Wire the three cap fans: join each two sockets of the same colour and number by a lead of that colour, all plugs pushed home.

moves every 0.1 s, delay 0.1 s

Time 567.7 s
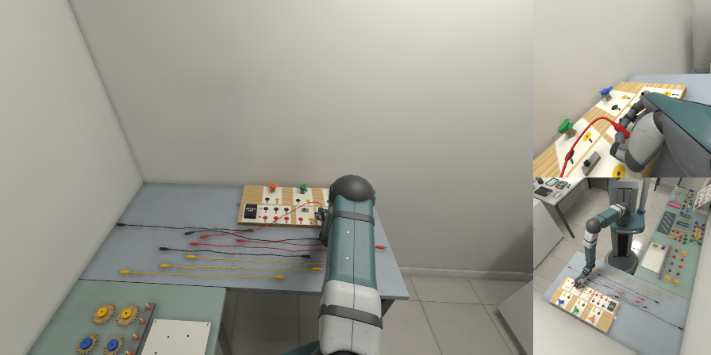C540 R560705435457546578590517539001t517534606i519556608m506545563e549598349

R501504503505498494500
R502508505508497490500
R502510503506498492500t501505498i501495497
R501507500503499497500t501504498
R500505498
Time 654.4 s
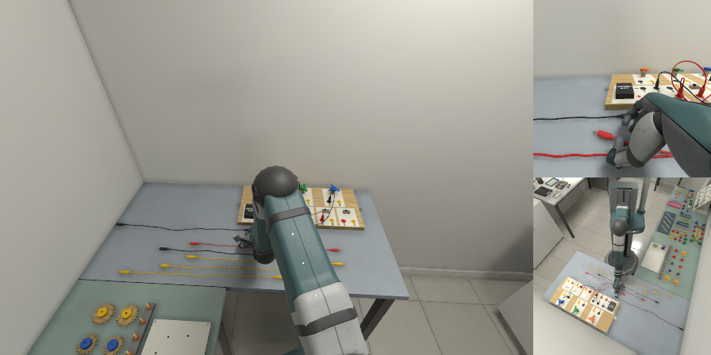C540 R474712405439575525538500593012t517528607i518566608m506543574e504589344

R485511507500498500500t500499500i500498500m500501500
R492510504500499500500t500501500i500499501m500500501
R497510502t501509497i501492498m500500499
R499510501t500501500i499501501m500500501
R500509500
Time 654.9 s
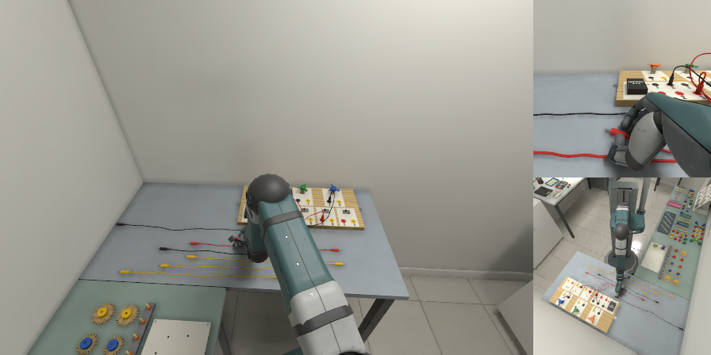C540 R470718407439576523536500593002t518534604i519558606m507543573e502595345

R500506500i499506502
R501504500
R501503499t500498501
Ri500502501
Rt499498501
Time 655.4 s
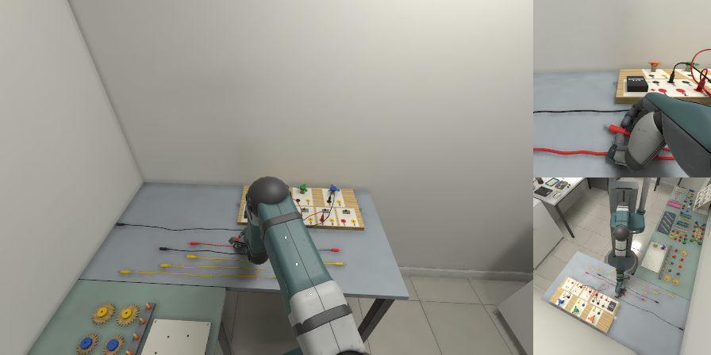C540 R470719407439575523536500593008t518531606i518563607m506544575e502596346

Rt499503501i500497501
Rt499504501i500496501
hold
Rt499503500i500495500
Rt499503499i500495500
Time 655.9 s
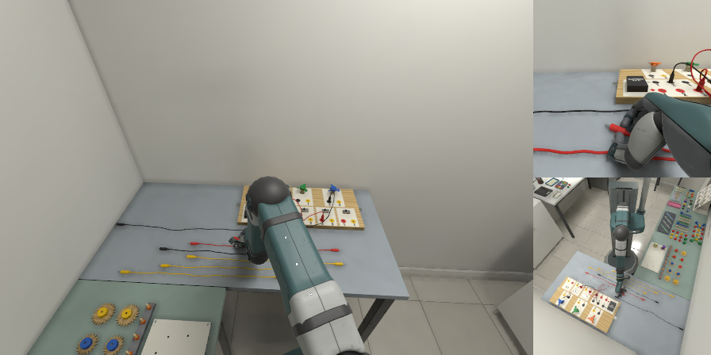C540 R470719407439575524536500593003t519533607i518559608m506544575e502596346

Rt499498499i500495500
Rt499500499i500499499m500500499
Ri500499499m500500498
Rm500500497
Rm500500497
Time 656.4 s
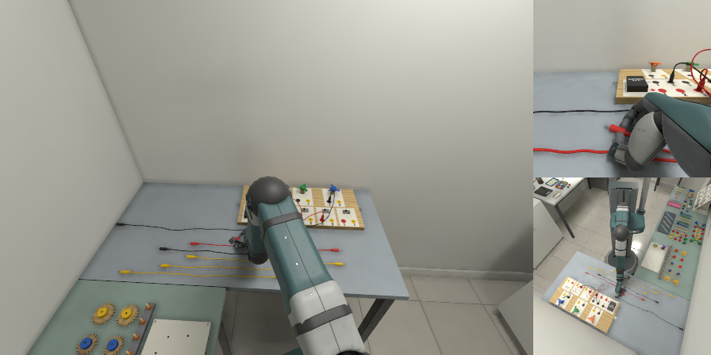C540 R470719407439575524536500593002t518533606i519557607m507544572e502596346

hold
hold
R500502499498498496500
R500501499497494492500
R500501500496490486500
R500501500495487483500
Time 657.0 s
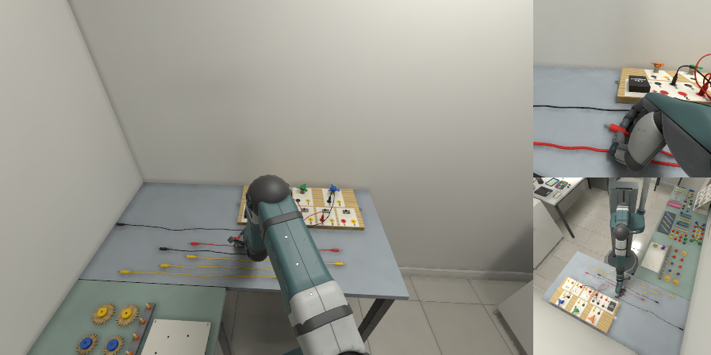C540 R470719407446582517529499596002t519533606i519557607m507544571e502594345

R500501500496488485500
R500501500497491490500
R500501499499495495500
hold
hold
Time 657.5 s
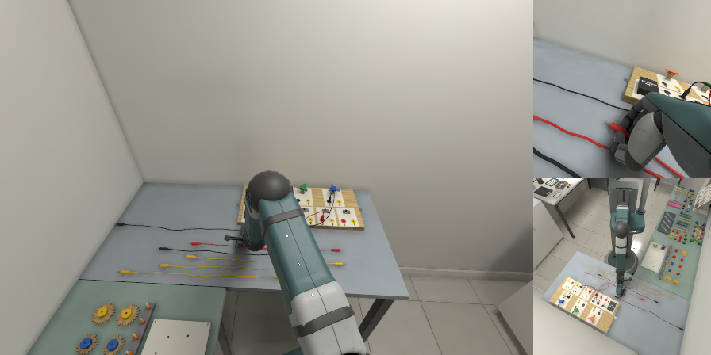C540 R470719407458590507516500599002t518534606i519557607m507544571e502591344

hold
Rt500503499i501497499m500500499
Rt500507497i501493497m500500498
Rt501510495i502490495m500500497
R500499500m500500497
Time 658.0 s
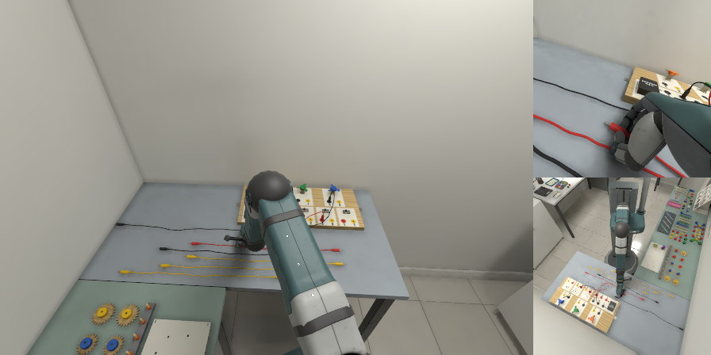C540 R470719407458590507516500599000t518535605i519556607m507544569e502591344

R500489500t501510496m500500497
R502476500500499499500t500508497i501492496m500500497
R513463499502496494500t500505499i500495498m500500497
R526455499505492489500t500504499i500496498m500500497
R539452498508488484500m500501498
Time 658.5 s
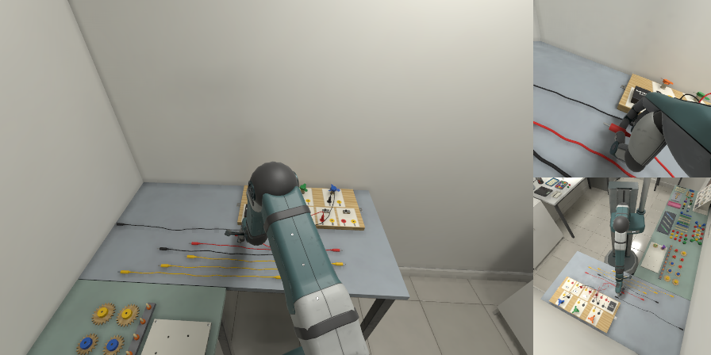C540 R476706406465593508510495599000t518535606i519556608m507544564e506579339

R548455497510485479500t501506497i501494497m500501498
R555463497511483475500t501507496i501493496
R559473497510483472500t501508496
R561484496509483471500t501509496i502491495
R562492496509483470500t501510495i502490494
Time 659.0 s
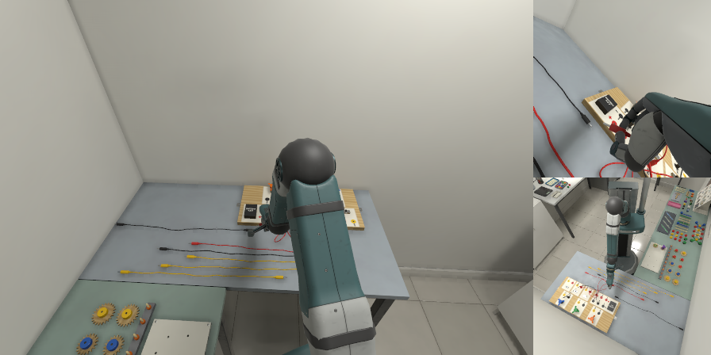C540 R505688405504598521475480595000t518535606i519556608m507545563e520562331

R563498496508484469500
R563499497507485468500t501509496i502491495
R561500498505485468500t501508497i501492496
R553500502504486469500t502509496i502491495
R524503519503487477500t502510495i502490494
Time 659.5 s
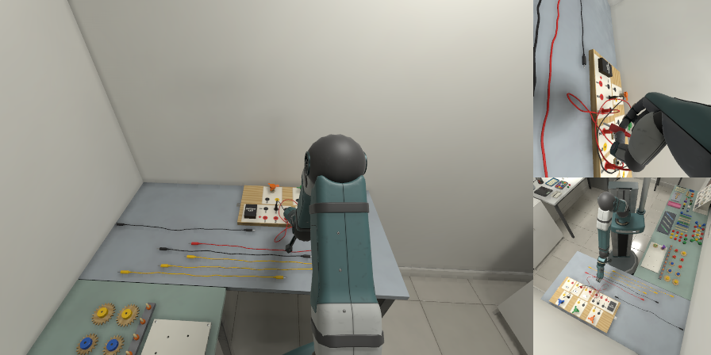C540 R537687405546580539442493581000t518535606i519556608m507545562e531562332

R491505538502488487500t501511495
R468506547500489494500t501507497i501492496
R460506547500491498500t501509496i501491495
R457506546500492500500i501490494
R458508544500493500500t501511495i501489493
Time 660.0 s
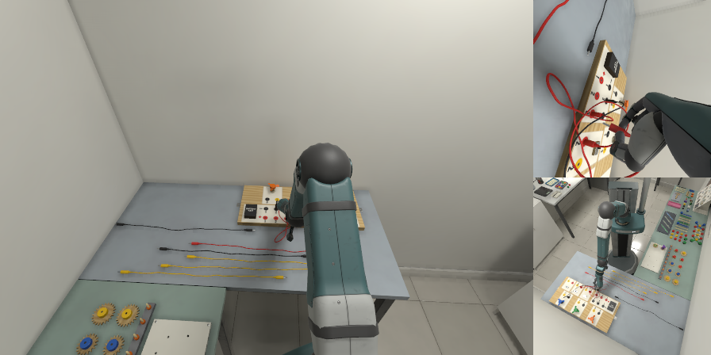C540 R524690427547573549428501569000t518535606i519556608m507545562e525572340

R467516533501495500500
R478524520501497501500
R488527509t503511494
R494524503
R497515500t504509495i495492495
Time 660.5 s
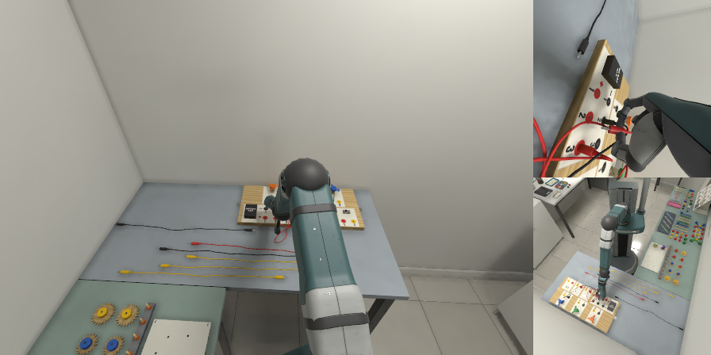C540 R515701437545573552424500565000t516535606i525554607m507545562e521586346

Rt502507497i494496498
Rt502506497i496496498
hold
hold
hold
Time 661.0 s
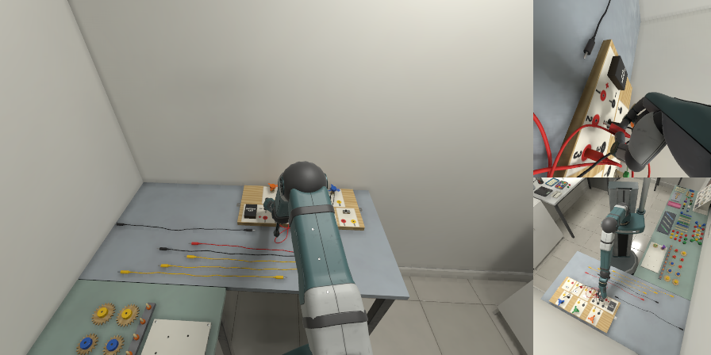C540 R514702437544573552424500565000t518535606i519556608m507545562e520587347

R500503500503499499500
R500507500507498498500
R500508500506498498500
R500507500
R499505500
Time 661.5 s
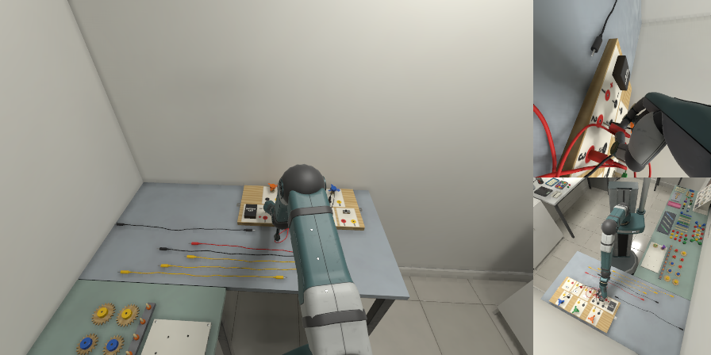C540 R514705438545568558423497564000t518535606i519556608m507545562e520590348

R499505499
R499504499
R499503498
R499503498t501507497i501493496
R498503497t501508497i501492496
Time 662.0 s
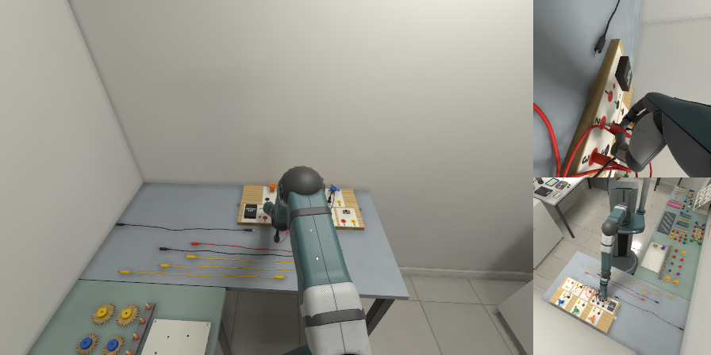C540 R514706438545568558423497563000t517535606i519556608m507545562e520591348

R497503495500500501500t502509496i502491495
R496502493t502510495i502490494
R495500493500501503500t502509496i502491495
R495502494499501503500t502510495i501490494
R498503497499501502500t502511494i502489493
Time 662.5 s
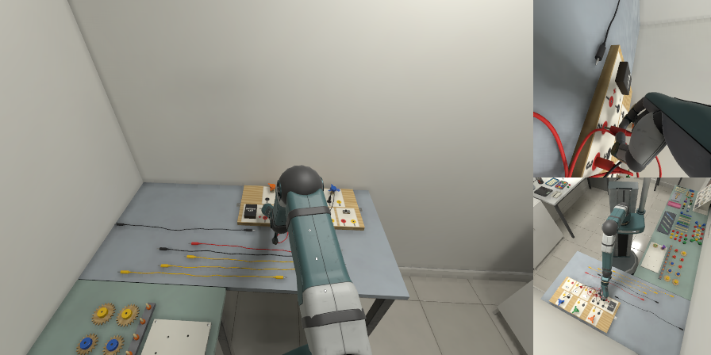C540 R511706435543570557423494564000t516535606i518556609m507545562e519590348

R500504499t503512494
hold
hold
hold
hold
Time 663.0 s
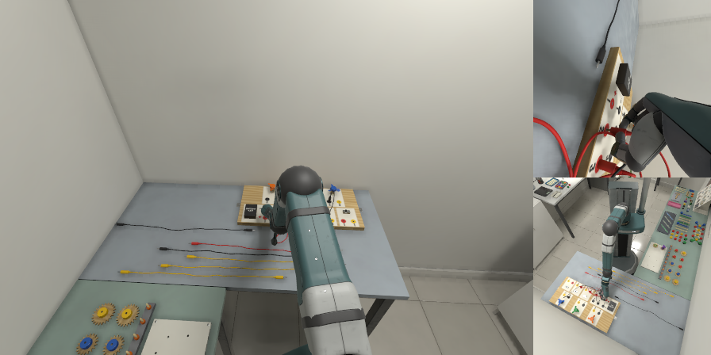C540 R511707434542570557424494564000t516535606i518556609m507545562e519591348

hold
R501500501t503519489i504483488m500500501
Rt505527481i506476480
R501502501t505526482
R501504500t504523485i505479484m500501499
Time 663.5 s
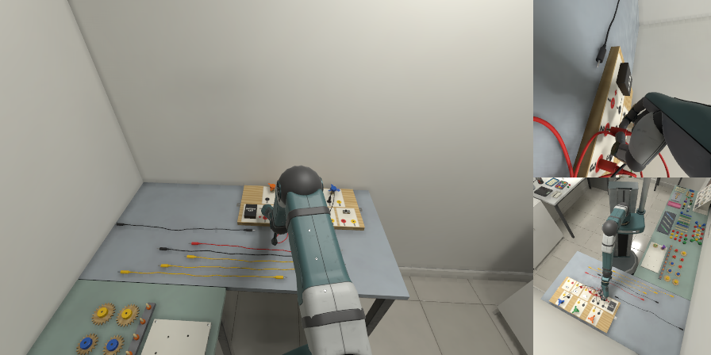C540 R512707435543570557424494564000t517535606i518556609m507545563e519591348

R501507500t503519488i504481487
R500509500t504522486i505479484m500500499
R500511500t505524484i506477482
R500511500t506526482i506475479
R501512500t507527481i507474478
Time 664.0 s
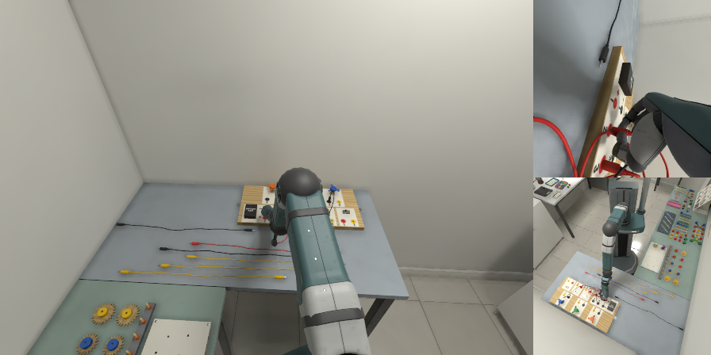C540 R511709435542570557424493564000t515536606i518556609m507545562e519593349

R501512500
hold
R501508501
hold
hold
R500503501
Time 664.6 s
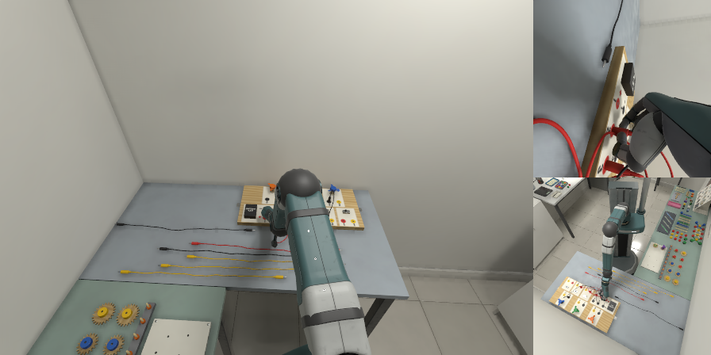C540 R511710435542570557424493564000t515536606i518556609m507545562e519593350

R500499501
R501498501
hold
hold
R500499501t505525482i506476480
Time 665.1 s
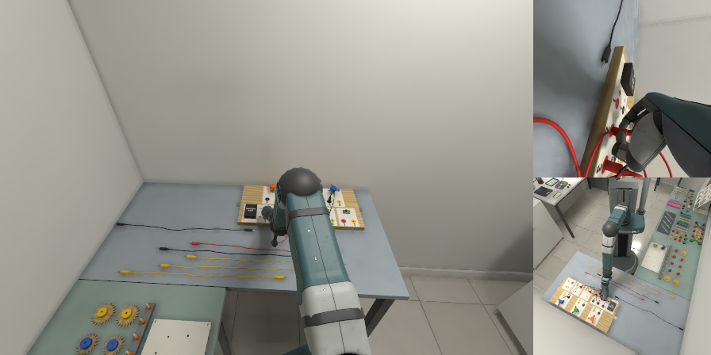C540 R512709434543570557424494564000t516536606i518556609m507545562e519592349

Rt505523485i505478483
R500502501t504515497i502485495m500499502
R500504501t502493513i498510512m500498507
Rt500474517i496529515m500500508
R501505503t496467514i496534512m499501508
R501502501t499466507i497527505m499500506
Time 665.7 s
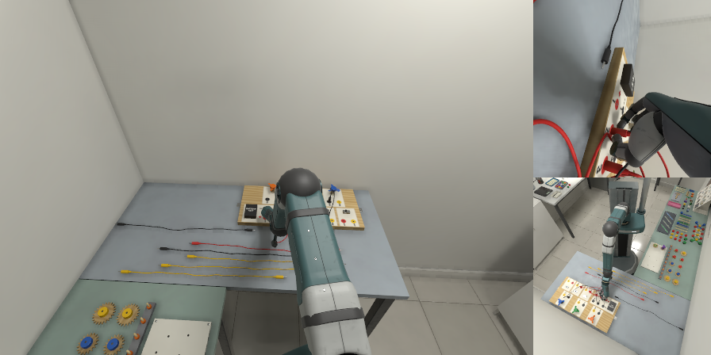C540 R512709435542570557424494564017t515526620i517573623m507544569e519593349

R500501497t501468501i499511501m500499504
R496495493t504476498m500499504
R493488488499499501500t504479497i500499500
R488478486498501505500t502496499m500500501
R487474486495504509500t500510502
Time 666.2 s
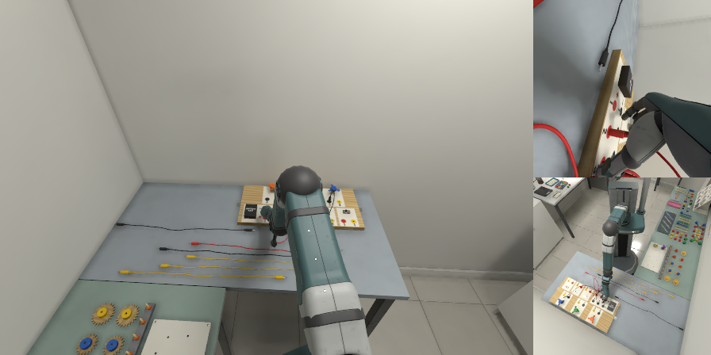C540 R509706431541571557423494564063t516489623i515591626m506543575e517587346

R489474491490509514500t499513502m500500499
R492477497486514519500t499511501
R493477500485518521500
R493477500485519521500
R493477499485520520500
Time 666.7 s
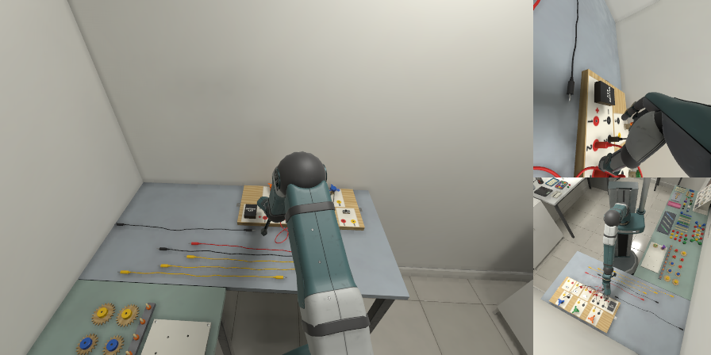C540 R504694428527591532443488581049t515503624i515590626m506543574e518574340

R490480498485521519500
R478488494485519518500
R466500488487515515500
R465520487491509510500
R471536489495503505500
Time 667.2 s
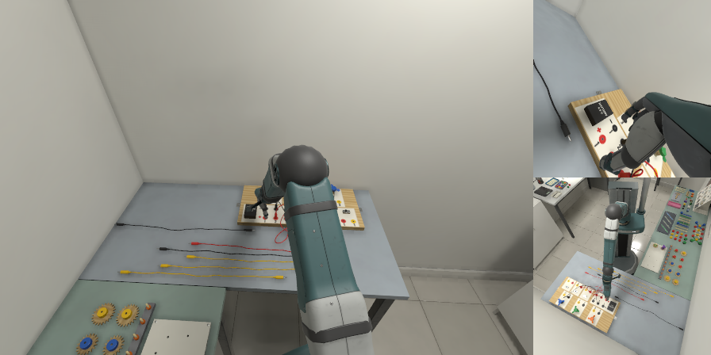C540 R492689423503600503474498596049t515503624i515590626m506543574e514572338

R480538493498499502500
R488528496
R494515497
hold
hold
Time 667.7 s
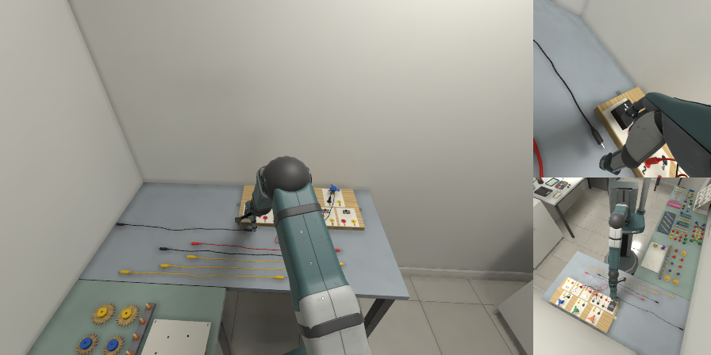C540 R485703420500600500474500597049t515503624i515590626m506543574e510580342

hold
R499504489500499500500
R499509480
R499514480500499500500
R499518487
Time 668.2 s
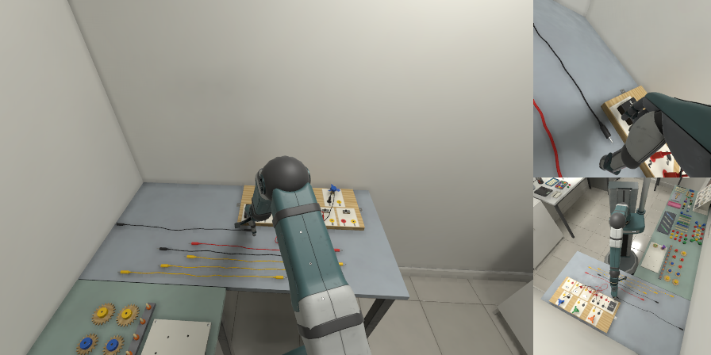C540 R485706414500600500473500596049t515503624i515590626m506543574e509580341

R500521493
R500519495
R500511491500499500500
R499504486
R499500483500499500500
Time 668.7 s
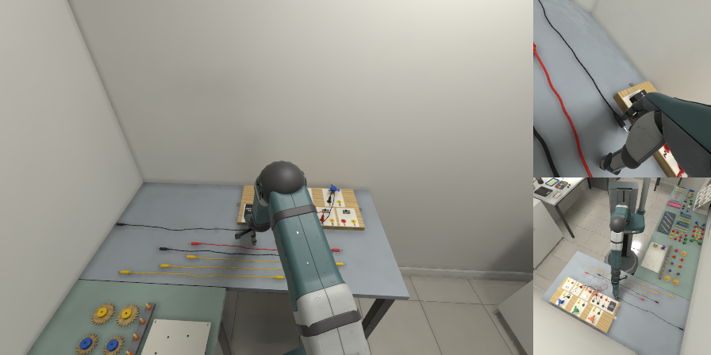C540 R484713409500600500472500596049t515503624i515590626m506543574e508583342

R499499482500499500500
R500498483500499500500
R500496485
R500486491500501501500
R501477499499504502500
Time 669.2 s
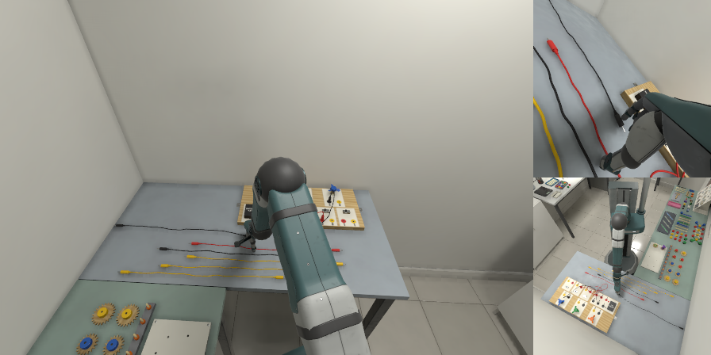C540 R484710402499600500471499596049t515503624i515590626m506543574e508578340

R504481508499510507500
R507491515499517511500
R508499518498521514500
R508500517498521514500
R507500513499516511500
